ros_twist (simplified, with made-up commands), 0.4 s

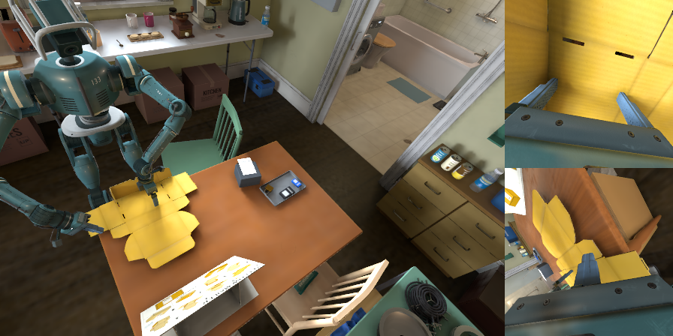R 574 -141 72, 28 63 -73, -30 -66 -69, 0. L 469 103 18, 8 0 -100, 100 5 8, 110. Base. Camera 1241 -14 1147, -47 46 -76, 55 82 16

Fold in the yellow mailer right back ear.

right_twist: {linear: {x: 0.038, y: 0.003, z: -0.085}, angular: {x: 0.02, y: -0.01, z: 0.01}}
right_gripper: {position: 0.000}
left_twist: {linear: {x: -0.005, y: 0.001, z: 0.017}, angular: {x: 0.00, y: -0.41, z: 0.00}}
left_gripper: {position: 0.110}
cmd_vel: {linear: {x: 0.000, y: 0.000}, angular: {z: 0.000}}
